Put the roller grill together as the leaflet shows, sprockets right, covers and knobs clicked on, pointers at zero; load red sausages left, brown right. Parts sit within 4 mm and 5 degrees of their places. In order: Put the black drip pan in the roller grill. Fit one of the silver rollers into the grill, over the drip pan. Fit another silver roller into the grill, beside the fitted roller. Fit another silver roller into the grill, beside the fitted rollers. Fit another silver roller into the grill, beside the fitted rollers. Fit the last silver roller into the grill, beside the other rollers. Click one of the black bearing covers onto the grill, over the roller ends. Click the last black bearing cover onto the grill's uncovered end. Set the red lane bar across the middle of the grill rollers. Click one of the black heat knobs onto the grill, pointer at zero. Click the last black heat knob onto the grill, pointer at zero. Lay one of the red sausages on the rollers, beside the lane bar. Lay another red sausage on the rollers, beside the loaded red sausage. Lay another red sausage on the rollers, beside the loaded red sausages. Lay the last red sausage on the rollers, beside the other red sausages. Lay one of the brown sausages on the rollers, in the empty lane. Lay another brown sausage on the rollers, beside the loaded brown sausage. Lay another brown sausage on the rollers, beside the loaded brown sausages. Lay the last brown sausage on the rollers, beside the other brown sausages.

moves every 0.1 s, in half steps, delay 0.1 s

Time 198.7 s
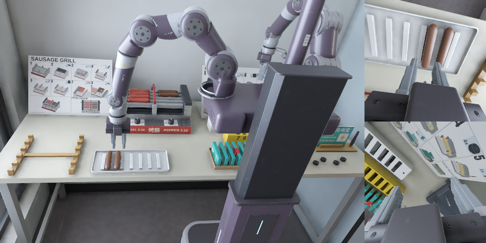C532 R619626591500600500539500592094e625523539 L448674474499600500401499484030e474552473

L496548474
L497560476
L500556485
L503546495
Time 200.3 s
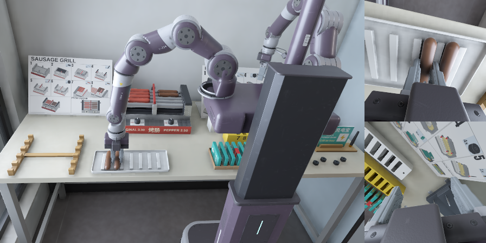C532 R619626591500600500539500592094e625523539 L447690470499600500401499484021e470567470

hold
L502472499
L503444503
L512430519500510500500
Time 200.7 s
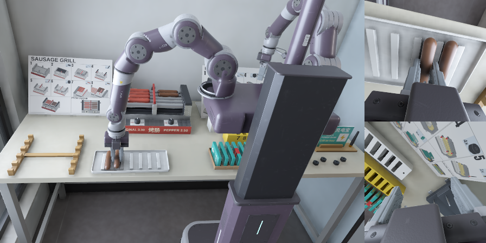C532 R619626591500600500539500592094e625523540 L447685470498600500401498484021e471562470

L523432541500520500500
L533440565499530498500
L540448580499536498500
L542450587501540497500
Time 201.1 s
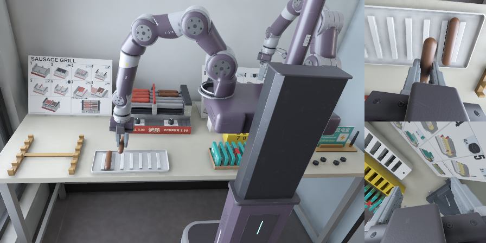C532 R619626591500600500539500592094e625523539 L453672483498600499400498504021e476549480

L542450587502540499500
L542450587502540499500
L544450587501540497500
L544450587501540497500
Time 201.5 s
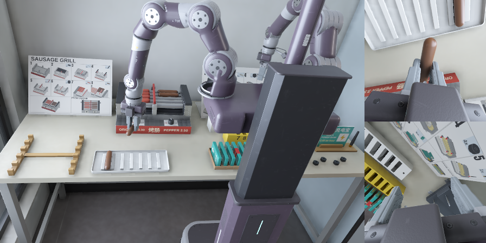C532 R619626591500600500539500592094e625523539 L462662501498600500405498532021e484539493

L544452587502540499500
L542452587502540499500
L542452587499540498500
L542454587499540498500
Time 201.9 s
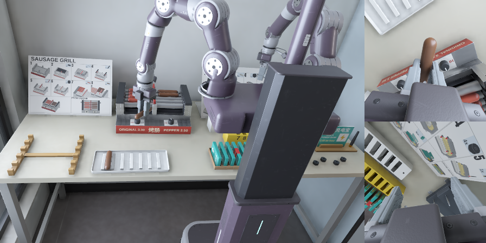C532 R619626591500600500539500592094e625523539 L471653519498600500418498557021e494532503

L544462587501540497500
L544478587502540499500
L542490587502540499500
L542496585501540497500
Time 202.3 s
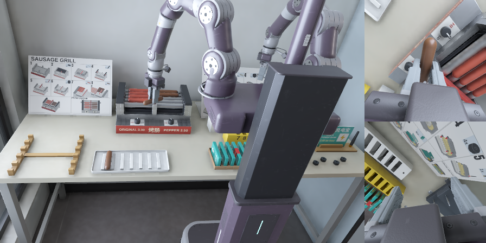C532 R619626591500600500539500592094e625523539 L480648537498600500438499578021e503529513

L542498587501540497500
L542498587502542499500
L544498585502540499500
L542498585502540499500
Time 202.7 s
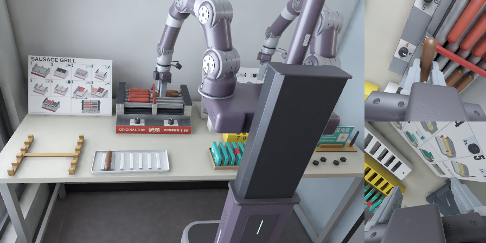C532 R619626591500600500539500592094e625523539 L489648555499600500463499593021e509532522

L540500582502538499500
L533502565502530499500
L523506545502520499500
L511506522502512499500
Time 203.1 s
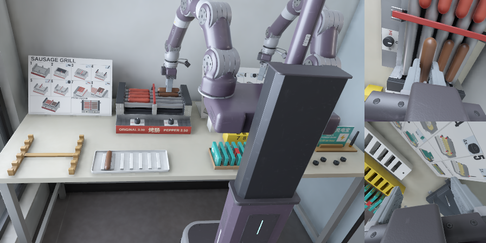C532 R619626591500600500539500592094e625523539 L496649569499600500484500599021e513537529

L504500507
hold
hold
hold
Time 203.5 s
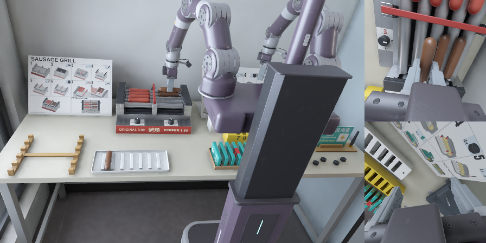C532 R619626591500600500539500592094e625523539 L496649570499600501486499599021e514537530

hold
hold
hold
hold
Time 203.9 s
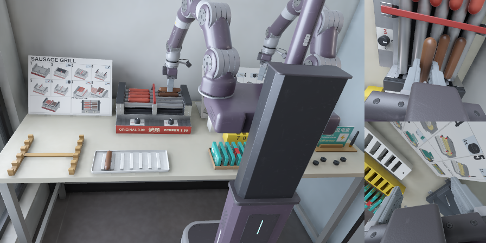C532 R619626591500600500539500592094e625523539 L496649570499600501486499599021e514537530

hold
L501498497
hold
hold
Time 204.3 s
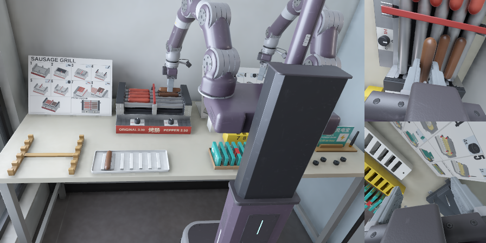C532 R619626591500600500539500592094e625523539 L496649570499600501486499599021e514537530

hold
hold
L501518496
L499538496
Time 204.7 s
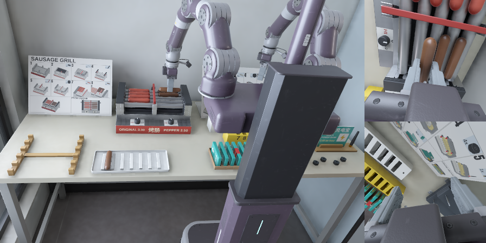C532 R619626591500600500539500592094e625523539 L496650570499600501486499599021e513538530

L499544496499500498500
L499536498
L501530497
L501526497
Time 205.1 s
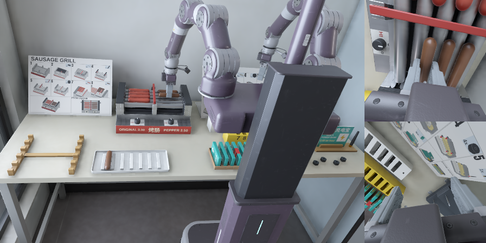C532 R619626591500600500539500592094e625523539 L496659570500600500486500599021e512545533

L501516497
hold
hold
hold
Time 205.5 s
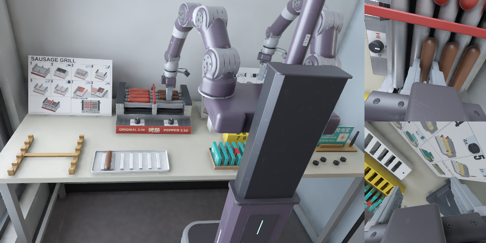C532 R619626591500600500539500592094e625523539 L496661570500600501486499599021e511547533

hold
hold
hold
L502498499500500500506
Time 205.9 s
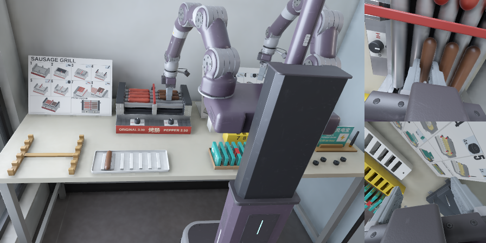C532 R619626591500600500539500592094e625523539 L496661570500600501486499599021e512547533

hold
hold
L501498497
L501488497
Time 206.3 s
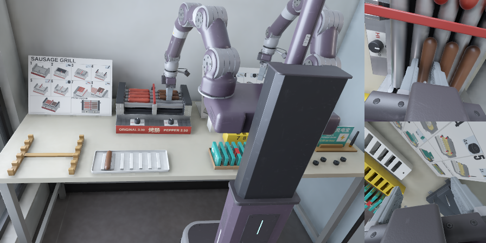C532 R619626591500600500539500592094e625523539 L496661570500600501486499599027e512547533

L501462497
L497444490501496502500
L485444467500486500503
L472458444500476500500
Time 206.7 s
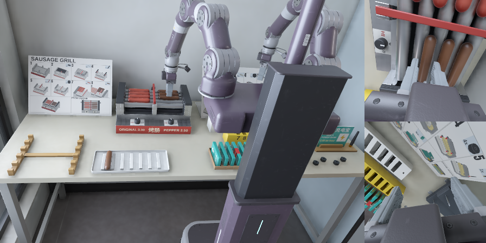C532 R619626591500600500539500592094e625523539 L494652568499600501482499598030e512539529

L460478427500468500500
L455494418500462500500
L454500414497460499500
L454500414498460501500
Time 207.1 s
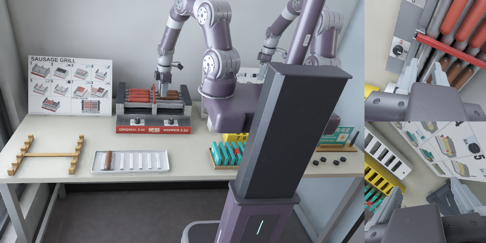C532 R619626591500600500539500592094e625523539 L485650552500600501458499591030e506533520

L454500414498460501500
L456502413498460501500
L455508411498460501500
L453516412498460501500
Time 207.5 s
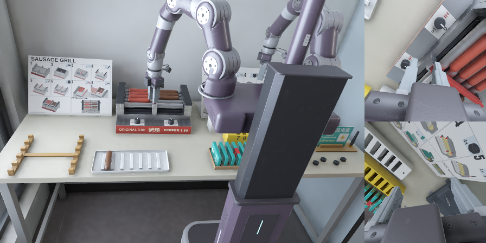C532 R619626591500600500539500592094e625523539 L475651534500600501434499575030e498532511

L454524414499460503500
L454530414499460503500
L456532413498460501500
L454532414500460500500
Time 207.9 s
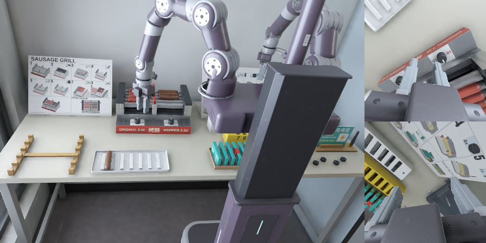C532 R619626591500600500539500592094e625523539 L465657517500600501415499553030e489536502

L454532414501462502500
L455532411499462503500
L455532411498460501500
L455532411498460501500
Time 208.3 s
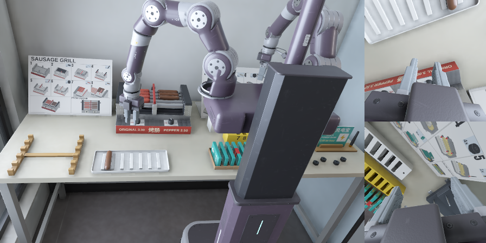C532 R619626591500600500539500592094e625523539 L454663499500600501404500527030e480542490

L453532412499460503500
L454532414499460503500
L456532413498460501500
L463528422498464501500
